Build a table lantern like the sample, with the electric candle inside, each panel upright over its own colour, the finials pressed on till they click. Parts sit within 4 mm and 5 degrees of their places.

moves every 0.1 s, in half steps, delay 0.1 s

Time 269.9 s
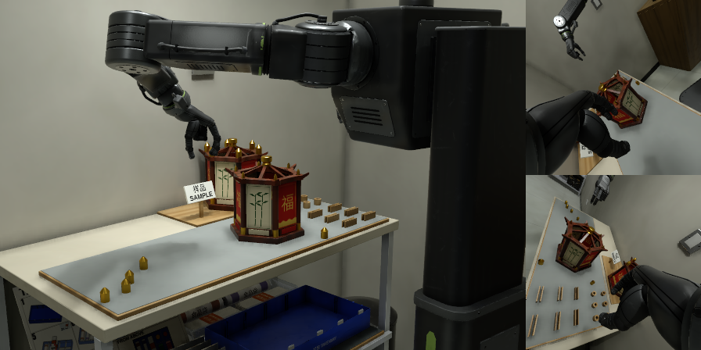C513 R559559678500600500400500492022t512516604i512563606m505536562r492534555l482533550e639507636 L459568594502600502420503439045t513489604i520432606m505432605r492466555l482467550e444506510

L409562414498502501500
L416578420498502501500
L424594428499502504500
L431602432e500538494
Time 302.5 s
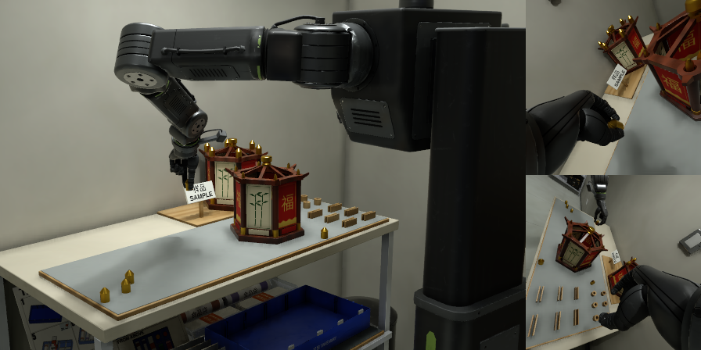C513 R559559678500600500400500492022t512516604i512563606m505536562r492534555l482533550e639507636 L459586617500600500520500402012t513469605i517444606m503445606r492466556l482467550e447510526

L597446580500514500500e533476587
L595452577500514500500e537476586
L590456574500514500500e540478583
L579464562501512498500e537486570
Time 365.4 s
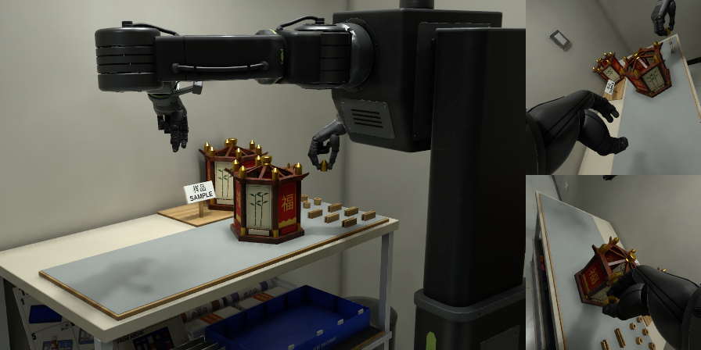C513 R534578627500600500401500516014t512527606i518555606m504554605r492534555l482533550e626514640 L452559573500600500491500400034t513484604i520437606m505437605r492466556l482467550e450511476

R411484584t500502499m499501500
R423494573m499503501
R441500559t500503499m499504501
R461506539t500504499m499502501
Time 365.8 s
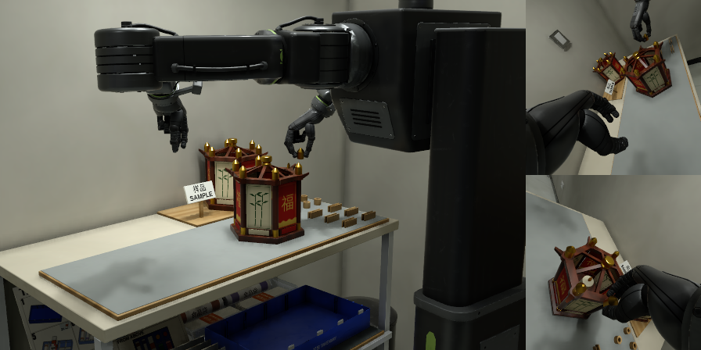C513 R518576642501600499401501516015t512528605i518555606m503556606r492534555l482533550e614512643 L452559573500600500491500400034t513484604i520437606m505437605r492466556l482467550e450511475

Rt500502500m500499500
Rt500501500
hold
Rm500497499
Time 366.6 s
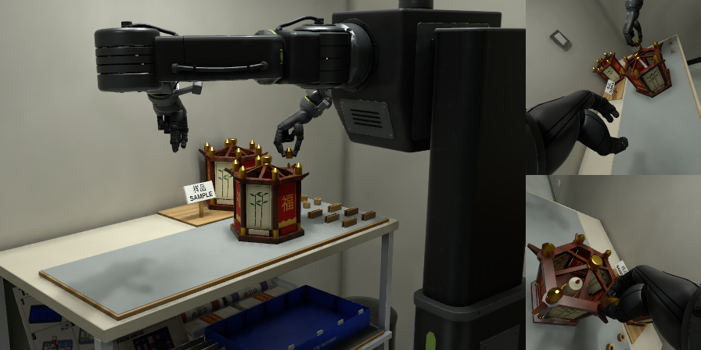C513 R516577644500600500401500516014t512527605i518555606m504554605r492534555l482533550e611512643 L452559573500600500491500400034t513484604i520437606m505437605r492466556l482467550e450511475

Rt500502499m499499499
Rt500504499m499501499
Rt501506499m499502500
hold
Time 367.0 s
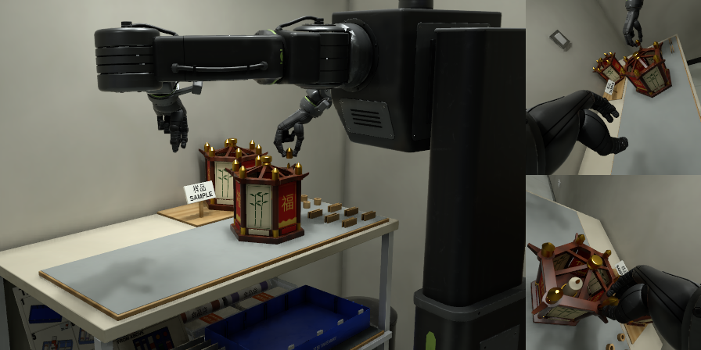C513 R516577644500600500401500516014t512528605i518555606m503555605r492534555l482533550e611512643 L452559573500600500491500400034t513484604i520437606m505437605r492466556l482467550e450511475

R502504501
R500512500
R500516500
R500520500
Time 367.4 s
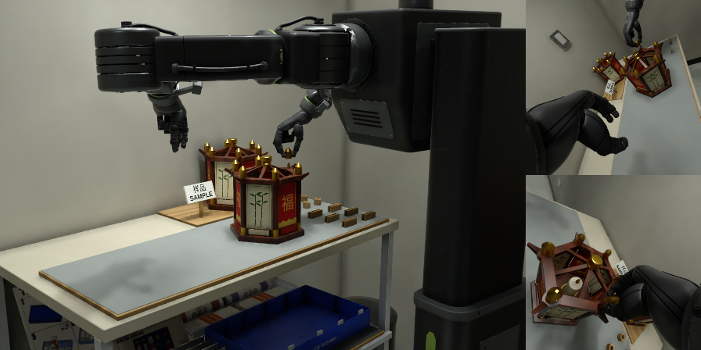C513 R515578644500600500401500516012t513531604i518555606m503556605r492534555l482533550e611513643 L452559573500600500491500400034t513484604i520437606m505437605r492466556l482467550e450511475

R502518501
R502520501
R502518499
R502518499
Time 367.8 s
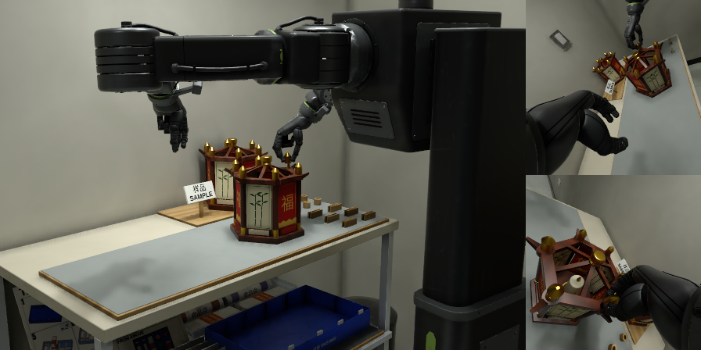C513 R515581645500600500401500516012t513531604i518555606m503556605r492534555l482533550e610515643 L452559573500600500491500400034t513484604i520437606m505437605r492466556l482467550e450511475

R502512499
hold
R502502499
hold
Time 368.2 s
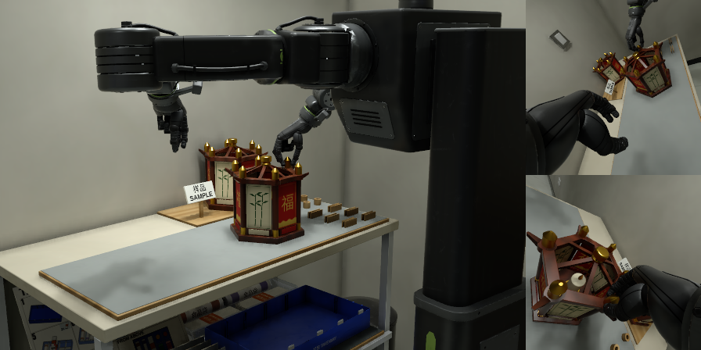C513 R515583645500600500401500516012t513531604i518555606m503556605r492534555l482533550e610516643 L452559573500600500491500400034t513484604i520437606m505437605r492466556l482467550e450511475

hold
Rt500499500
Rt500499500m500500501
Ri500501500m500501500
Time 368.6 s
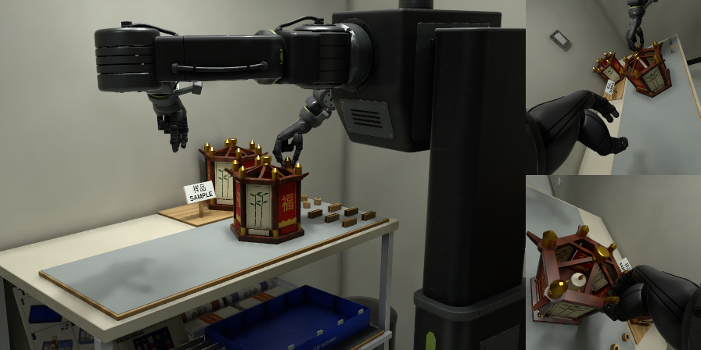C513 R515583645500600500401500516013t513530605i518555606m503556605r492534555l482533550e610516643 L452559573500600500491500400034t513484604i520437606m505437605r492466556l482467550e450511475

R502496499t500499500i500502500m500502500
R502474499t500498500i500503500m500503500
R502450499t500495500i500504500m500504500
R502432499t500488500i501508500m501509500
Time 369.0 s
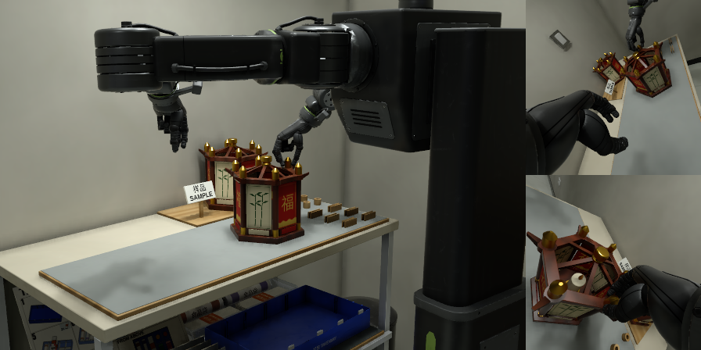C513 R515580645500600500401500516019t512527605i518558606m503559606r492534555l482533550e610515643 L452559573500600500491500400034t513484604i520437606m505437605r492466556l482467550e450511475

R502432499t500489500i501505500m502507500e506464502
R502450499i502502499m502503500
Rm501498500
Rm501497500
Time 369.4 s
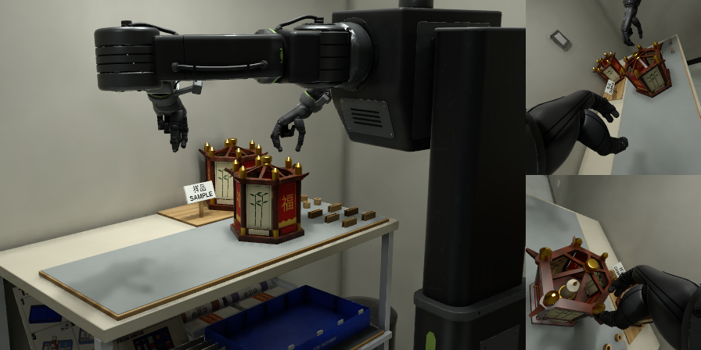C513 R515572645500600500401500516034t512517605i519563606m505565606r492534555l482533550e612510643 L452559573500600500491500400034t513484604i520437606m505437605r492466556l482467550e450510475

hold
hold
R502498499
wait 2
Rt504501500i500504500m500501500
Rt524512498i501517500m500510502r500499506l500500501
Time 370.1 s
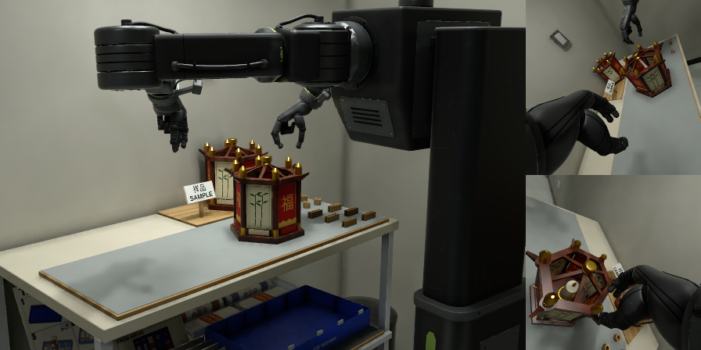C513 R515571645500600500401500516034t513517605i520563605m505563606r492534555l482533550e612510643 L452559573500600500491500400034t513484604i520437606m505437605r492466556l482467550e450510475

Rt541530488i502534494m500526502r499506527l500499511
Rt540546474i502547481m499553489r495540544l494517533
Rt517553464i501538478m498552481r495577527l486554531
Rt495544468i500520485m498532482r495576501l482565510
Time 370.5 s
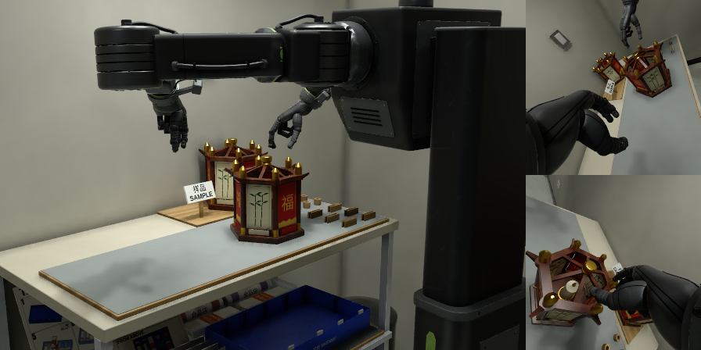C513 R515571645500600500401500516041t559552588i522606595m505605604r491554596l481539576e612510643 L452559573500600500491500400034t513484604i520437606m505437605r492466556l482467550e450510475

Rt487526481i500508493m499512490l489549490
Rt491510493i500497503m500502498l497519489
Rt498496505i499467516m500484510r500496503
Rt498486514i496429504m500436514r502455514l503481510
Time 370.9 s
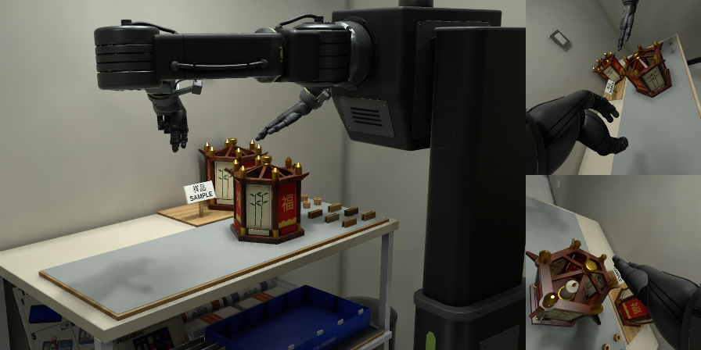C513 R515571645500600500401500516022t550586563i522615587m504625590r486617587l466599576e612510643 L452559573500600500491500400034t513484604i520437606m505437605r492466556l482467550e450510475

Rt490477519i495426469m501413483r505420492l511446506
Rt482476516i497455454m501433452r505428459l515435477
Rt484483510m501472453r503462453l510457460
Rt490491505r501493472l506486468
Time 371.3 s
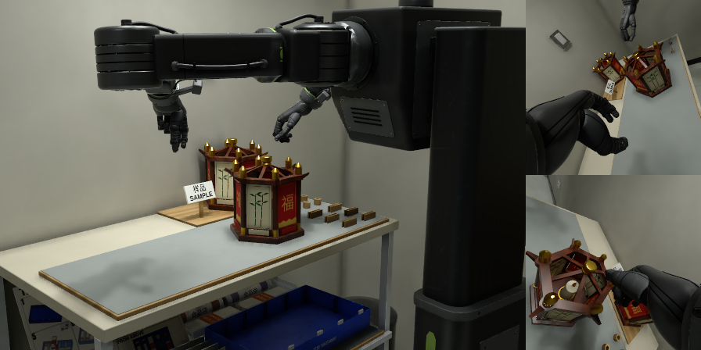C513 R515571645500600500401500516000t536562583i517535560m505534567r491532569l477534570e612510643 L452559573500600500491500400034t513484604i520437606m505437605r492466556l482467550e450510475

Rt496496501i500500497m500500493l503500488
Rr500501495l501500495
R506510500t499498499r500501496l500501497
R515532500t499499500
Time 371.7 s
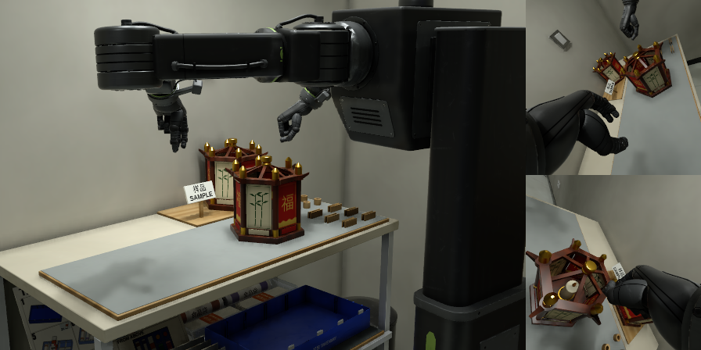C513 R515571645500600500401500516000t530556586i517535554m505533554r492531551l482531547e612510643 L452559573500600500491500400034t513484604i520437606m505437605r492466556l482467550e450510475

R520550501
R518556501
R512552501
R508548500
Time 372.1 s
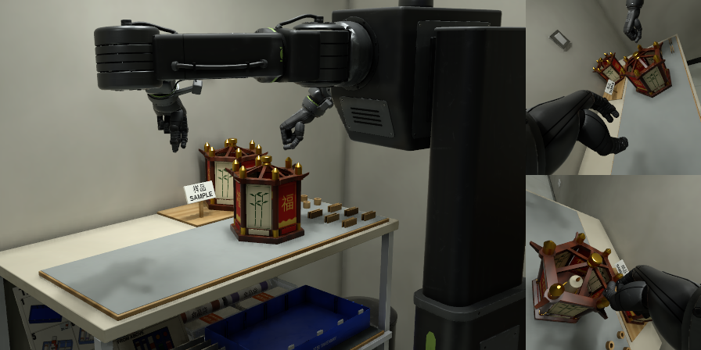C513 R518579645500600500401500516000t529555586i517535554m505533554r492532550l481531546e613514643 L452559573500600500491500400034t513484604i520437606m505437605r492466556l482467550e450510475

R504542499
R502534499
R502526499
R502520499
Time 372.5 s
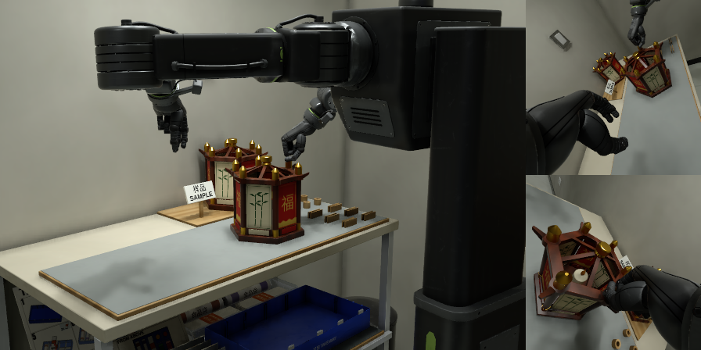C513 R518585645500600500401500516000t529555586i517535554m505533554r492532550l481531546e612517642 L452559573500600500491500400034t513484604i520437606m505437605r492466556l482467550e450510475

R504518499
R504524499
R504524501m500501501
hold
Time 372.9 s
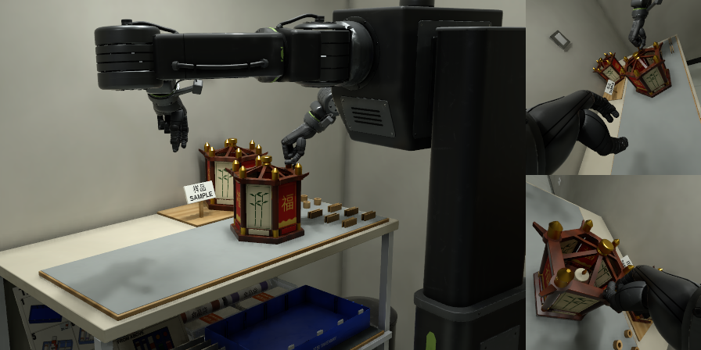C513 R518586645499600500401499516000t529555586i517535553m505533553r492532550l481531546e612518642 L453559572500600500491500400034t513484604i520437606m505437605r492466556l482467550e449510476

hold
R506522502
hold
Ri501500501
Rm500500503
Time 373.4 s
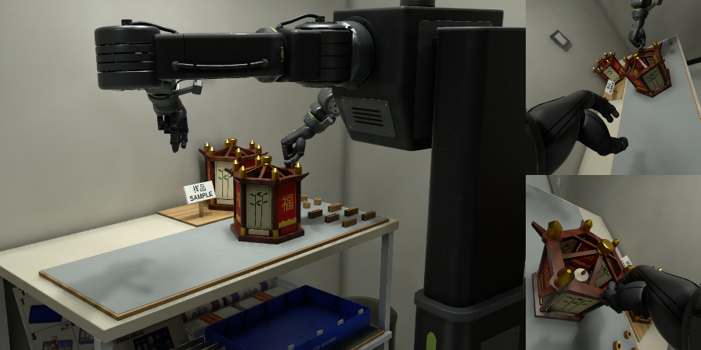C513 R518586645498600501401498516000t529555586i518535553m505534553r492532550l481531546e612518642 L452559572500600500491500400034t513484604i520437606m505437605r492466556l482467550e449510476

R506514500
R506504500m499500503e498494501
R504494499m499501503e499486502
R504484499
R505472497
R501460496i500499500
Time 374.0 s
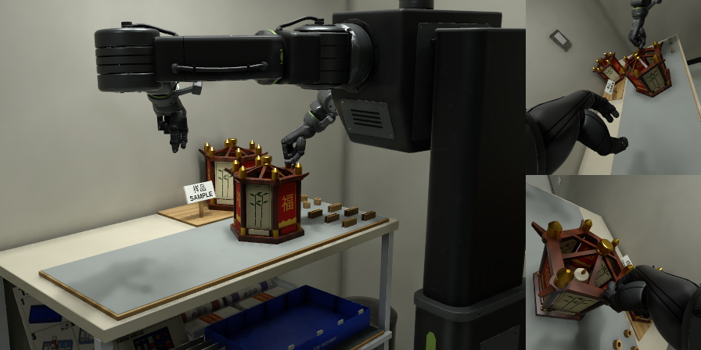C513 R518585645500600500401500517000t529555586i518535554m504534556r492532550l481531546e612516643 L452559573501600500491500400034t513484604i520437606m505437605r492466556l482467550e450511476

R488454499i499500500m500500499
R467456508m501499498
R438470516
R415484523
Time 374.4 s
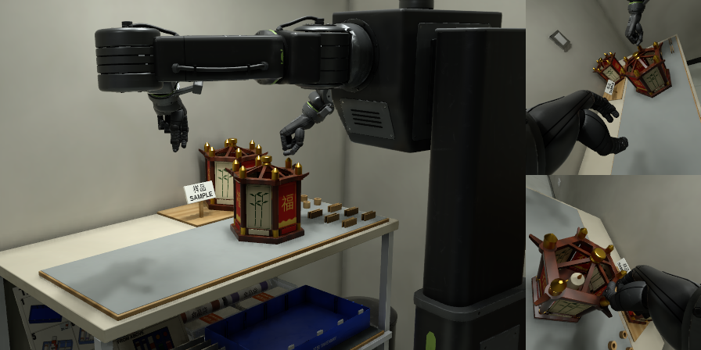C513 R514578646500600500401500516000t529555586i517535553m505534554r492532550l481531546e609514643 L453559573500600500491500400034t513484604i520437606m505437605r492466556l482467550e450511475

R411498522
R423508519
R447518513
R471526509e458514493
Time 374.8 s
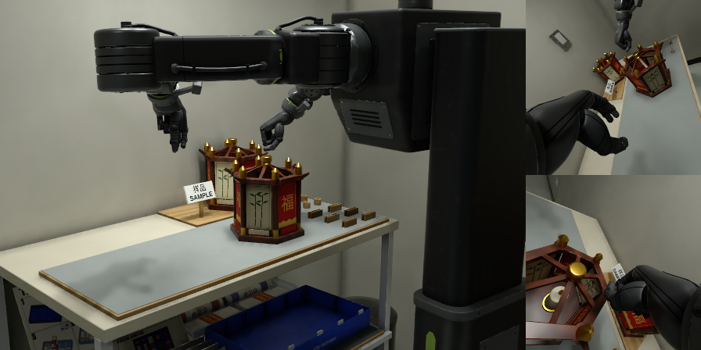C513 R501578649501600499401501516000t529555586i517535553m505534554r492532550l481532546e596515642 L452559573500600500491500400034t513484604i520437606m505437605r492466556l482467550e450511475

R488534505
R498536501
R500534500
R502526501
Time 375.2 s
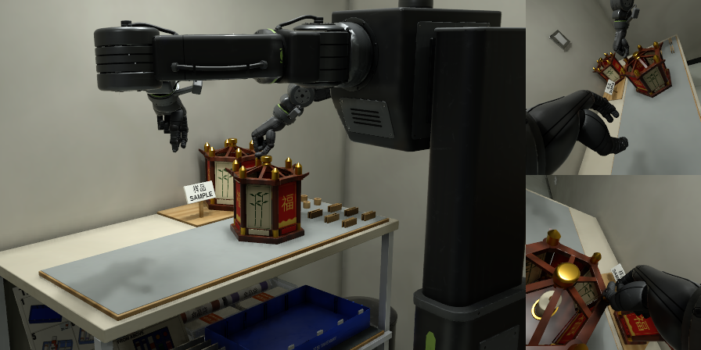C513 R499584650500600500401500516000t529555586i517535553m505534554r492532550l481532546e593518641 L452559573500600500491500400034t513484604i520437606m505437605r492466556l482467550e450511475

R502520501
R504518499
R504520499
R504524499
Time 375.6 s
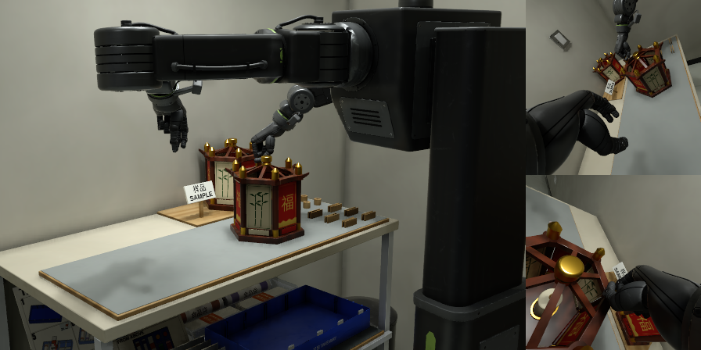C513 R498586650499600500401499516000t529555586i517536553m505533553r492532550l481532546e592519641 L452559572500600500491500400034t513484604i520437606m505437605r492466556l482467550e450511475

R504524501m499501501
Ri501499501
hold
hold
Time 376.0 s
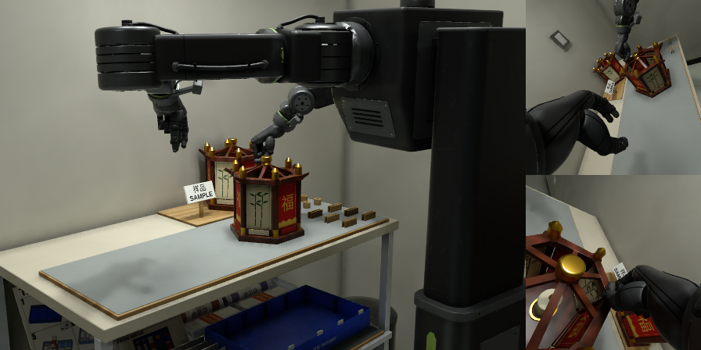C513 R498586650498600501401498516000t529555586i517535553m505534552r492532550l481532546e592520641 L452559572500600500491500400034t513484604i520437606m505437605r492466556l482467550e449511476

hold
R506514500m499500502
R506504500
R506494500
R506484500m500500502
R505470497m500500502
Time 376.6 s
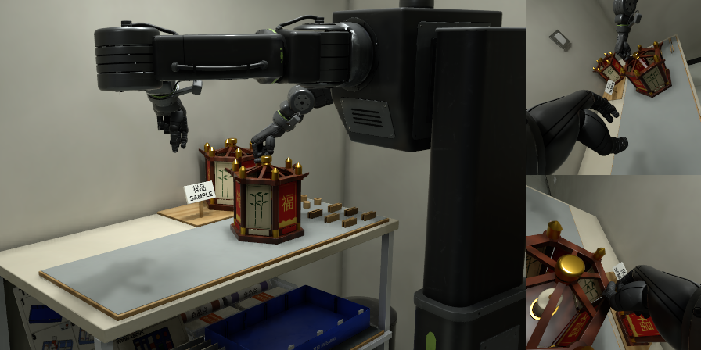C513 R498586651500600500401500516000t529555586i518535554m504534554r492532550l481532546e592519641 L452559573501600500491500400034t513484604i520437606m505437605r492466556l482467550e449511476

R502458494m500500501
R492454483m500500499
R479458472e476476498
R455470453e453482491
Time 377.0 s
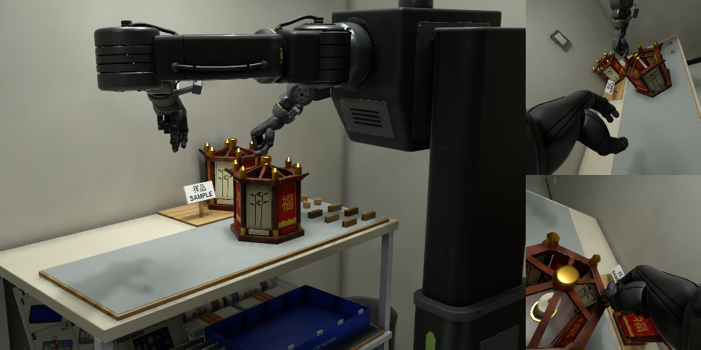C513 R497579649500600500401500516000t529555586i518535554m504534554r492532550l481532546e592516641 L452559573500600500491500400034t513484604i520437606m505437605r492466556l482467550e450511475

R438484438e436490485
R437498435e430500481
R446506440
R464518457
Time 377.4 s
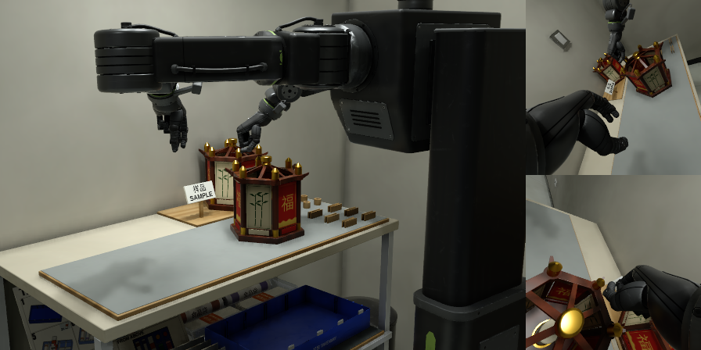C513 R486578638501600500401501516000t529555586i518535554m504534554r492532550l481532546e583514639 L452559573500600500491500400034t513484604i520437606m505437605r492466556l482467550e450511475

R480526474
R491534487
R500536494
R501532498
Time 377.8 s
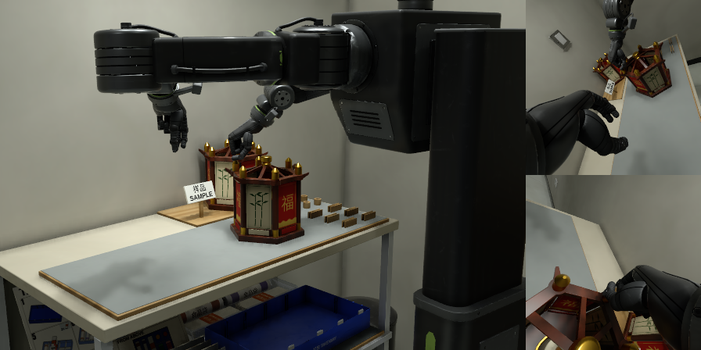C513 R484583636500600500401500516000t529555586i518535554m504534554r492532550l481532546e579517638 L452559573500600500491500400034t513484604i520437606m505437605r492466556l482467550e450511475

R502526499
R502520499
R504518501
R504522501i500501500
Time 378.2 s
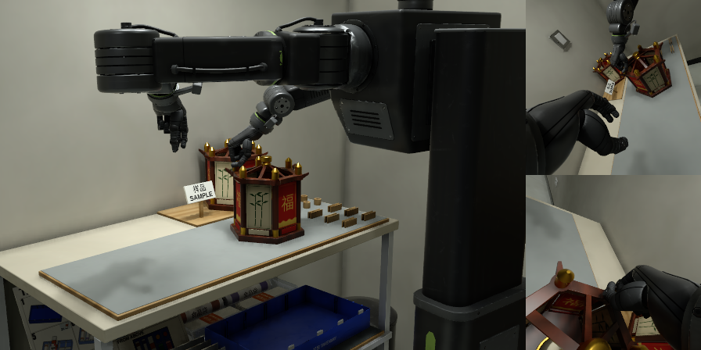C513 R483586636500600500401500516000t529555586i518535553m504534553r492532550l481532546e578520637 L452559573500600500491500400034t513484604i520437606m505437605r492466556l482467550e450511475

R506524502
R506524502i499501500
Rm501500501
Ri500500501
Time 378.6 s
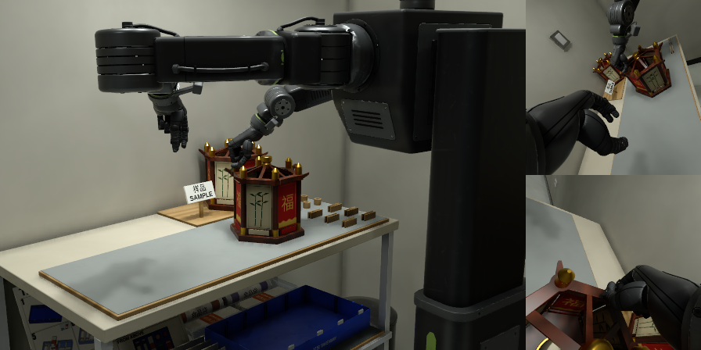C513 R483586636498600500401498516000t529555586i517536552m505534553r492532550l481532546e578520637 L452559572500600500491500400034t513484604i520437606m505437605r492466556l482467550e449511476

R506522502
Ri500500502
Rm499500502
Ri500499503
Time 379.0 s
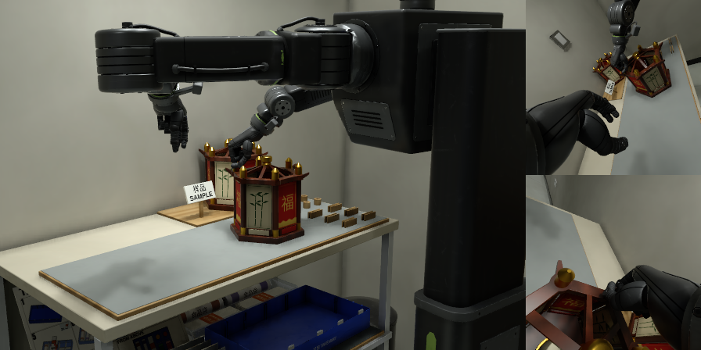C513 R483586636498600500401498516000t529555586i517536552m505534553r492532550l481531546e578520637 L452559572500600500491500400034t513484604i520437606m505437605r492466556l482467550e449511476

R506516500
R506508500m500500502
R504498499
R504486499i501500502m500500502
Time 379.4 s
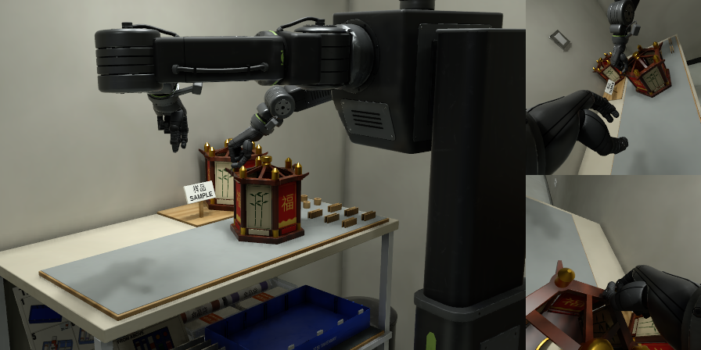C513 R483586636499600500401499516000t529555586i517535554m505534554r492532550l481532546e578520637 L452559573500600500491500400034t513484604i520437606m505437605r492466556l482467550e449511476

R504474499e499478502
R505462497i501500500
R508456486i500500499m500500499
R513456468
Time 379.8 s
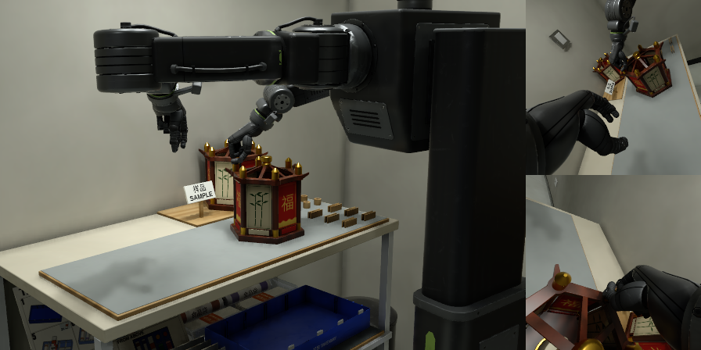C513 R484582636500600500401500516000t529555586i518535554m505534555r492532550l481532546e579517638 L452559573500600500491500400034t513484604i520437606m505437605r492466556l482467550e450511475

R519466443
R524478419
R526494410
R525504415
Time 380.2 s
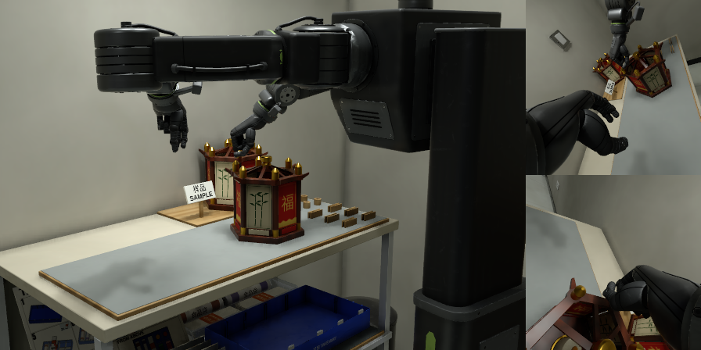C513 R487578625500600500401500517000t529555586i518535554m505534554r492532550l481532546e581514638 L452559573501600500491500400034t513484604i520437606m505437605r492466556l482467550e450511475

R519516437e495510497
R513526458e491514495 Le497500503
R510534478e491518495
R506538491e493524496
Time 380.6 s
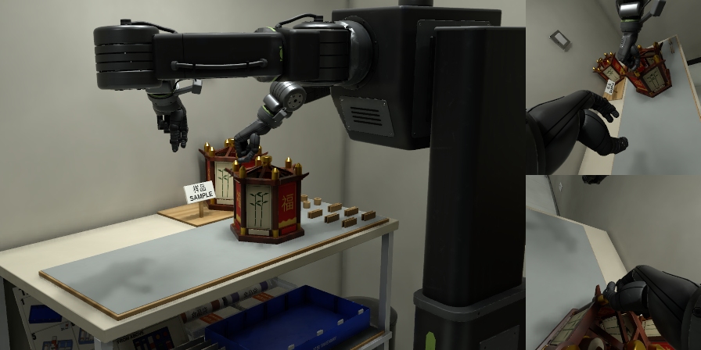C513 R489581616500600500401500516000t529555586i518535554m505534554r492532550l481532546e580516638 L452559573500600500491500400034t513484604i520437606m505437605r492466556l482467550e450511475

R505532497e495520497
R504526499
R504522499
R504520501
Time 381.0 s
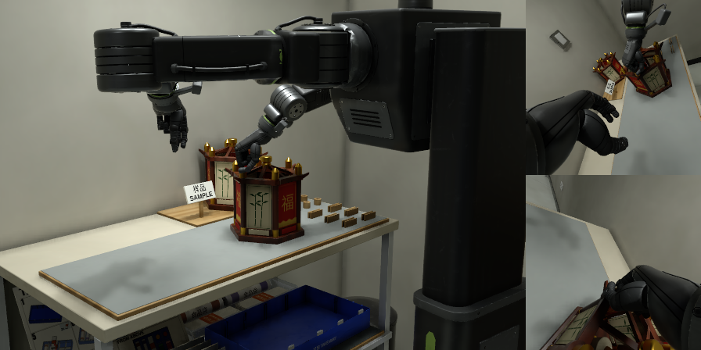C513 R489586616500600500401500516000t529555586i518535553m505534554r492532550l481532546e580519638 L452559573500600500491500400034t513484604i520437606m505437605r492466556l482467550e450511475

R504520501
R504524501
R504524501
Ri500501501
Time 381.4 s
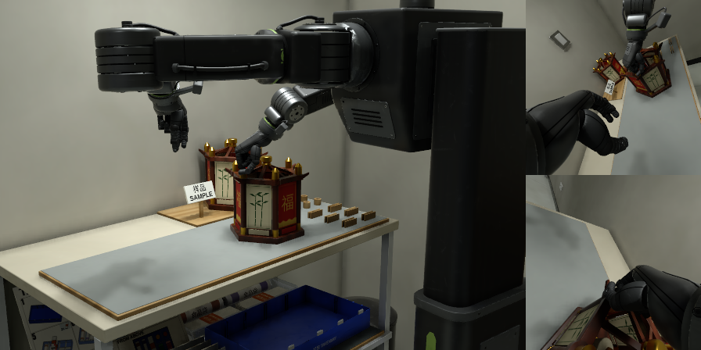C513 R489586616499600500401499516000t529555586i517535553m505533553r492532550l481532546e580520638 L453559572500600500491500400034t513484604i520437606m505437605r492466556l482467550e449511476

hold
Rm499501501
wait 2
Ri500500502m500500502
R506518502
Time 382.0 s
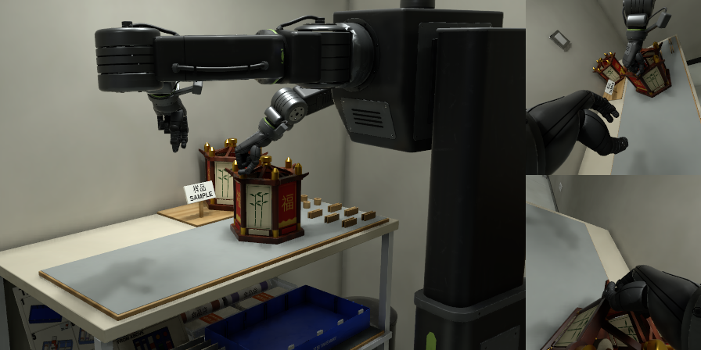C513 R489586616498600500401498516000t529555586i517536552m504534553r492532550l481532546e580520638 L452559573500600500491500400034t513484604i520437606m505437605r492466556l482467550e449511476

R506510500
R504500499t500501499i500500503
R504490499
R504478499t500500499m500500502
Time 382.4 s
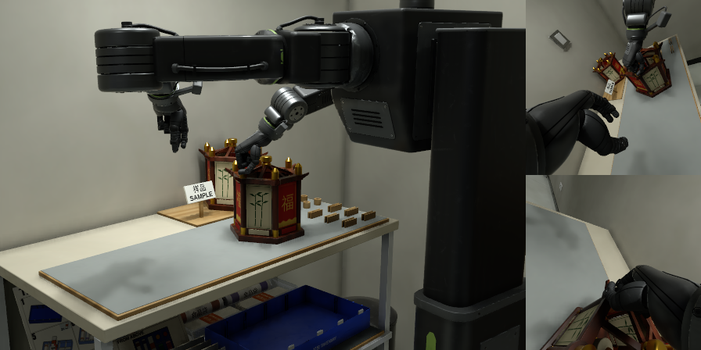C513 R489586616499600500401499516000t529555586i517535554m505534554r492532550l481532546e580520638 L452559573500600500491500400034t513484604i520437606m505437605r492466556l482467550e449511476

R505464497i500500501
R514456495i500500499m500500499
R527454491
R554464485e538470514
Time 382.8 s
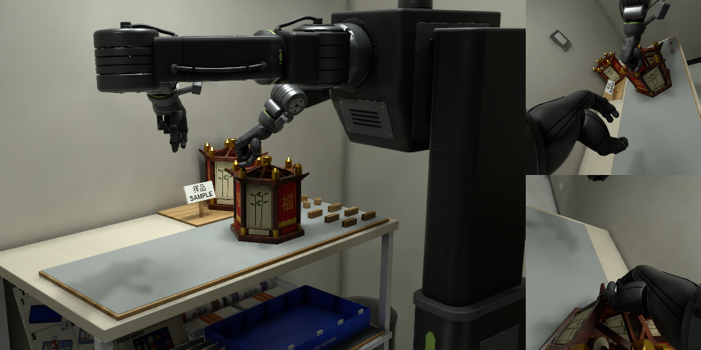C513 R490580616500600500401500516000t529555585i517536554m505534554r492532550l481532546e581516639 L452559573500600500491500400034t513484604i520437606m505437605r492466556l482467550e450511475

R578476479e556482517
R592492475e566492518
R589502476e566502516
R572514480
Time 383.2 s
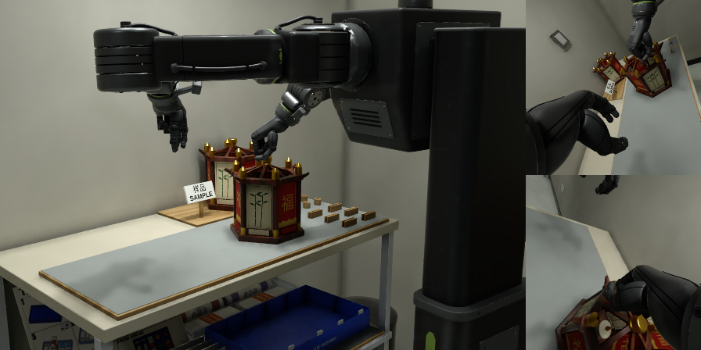C513 R503578612499600500401499517000t529554585i517536554m505534554r492532550l481532546e591514641 L452559573501600500491500400034t513484604i520437606m505437605r492466556l482467550e450511475

R549524486
R527532493
R514538495
R507536498
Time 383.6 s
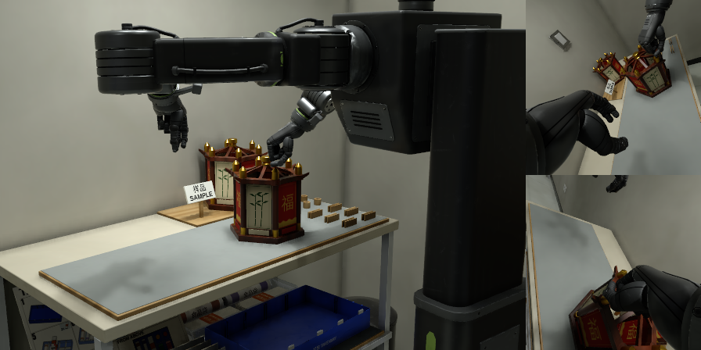C513 R508582611500600500401500516000t529554585i517536554m505534554r492532550l481532546e596517642 L452559573500600500491500400034t513484604i520437606m505437605r492466556l482467550e450512475

R504530499
R504524499
R504520501
R504518501
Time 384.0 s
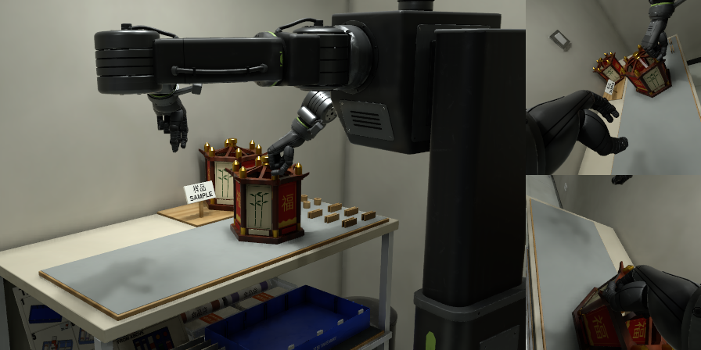C513 R509586611500600500401500516000t529554585i517536554m505534553r492532550l481532546e596520642 L452559573500600500491500400034t513484604i520437606m505437605r492466556l482467550e450512475

R504522501
R504524501
hold
R504522501i500499501m500499501
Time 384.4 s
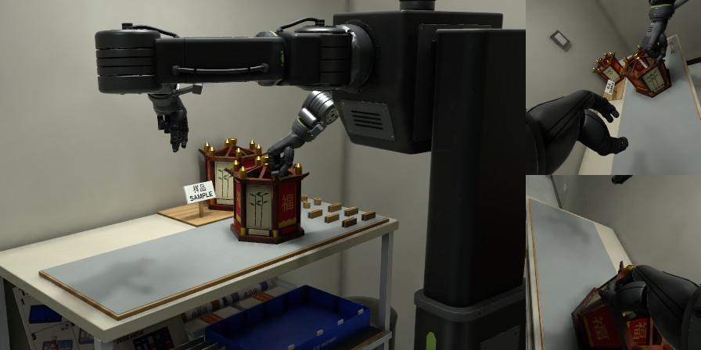C513 R508587611498600501401498516000t529554585i517535553m505533552r492532550l481532546e596521642 L452559573500600500491500400034t513484604i520437606m505437605r492466556l482467550e449512476

Rm500499502
hold
Ri501500501
Rm499500503
R506514500m499501503
R504504499
R504494499i500500502
R504484499m500501503
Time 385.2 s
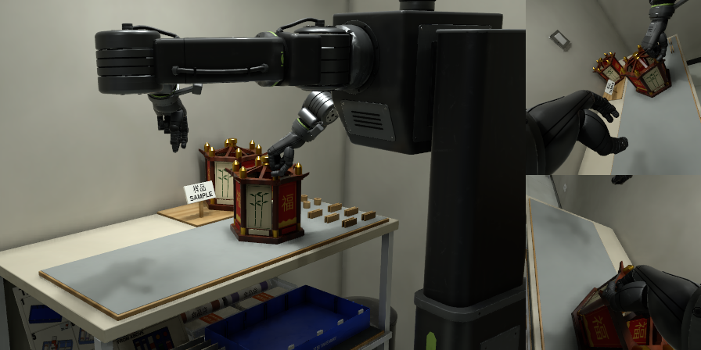C513 R508586611499600500401499516000t529554585i517535554m504534554r492532550l481532546e596521642 L452559573500600500491500400034t513484604i520437606m505437605r492466556l482467550e449512476

R505470497e499474502
R506460500i500500499m500500501e501466502
R516454509m500500498
R529458524
